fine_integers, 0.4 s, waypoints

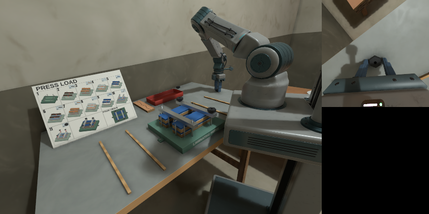R 287 -458 20, 0 1 -100, -56 83 1, 43. Base. Camera 139 666 404, 46 -78 -42, -88 -46 -10
28728,-45767,2017,9252,-30013,-102,4279,0,0,0

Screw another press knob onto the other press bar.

28746,-45773,2485,9250,-30013,-100,1579,20,0,-3
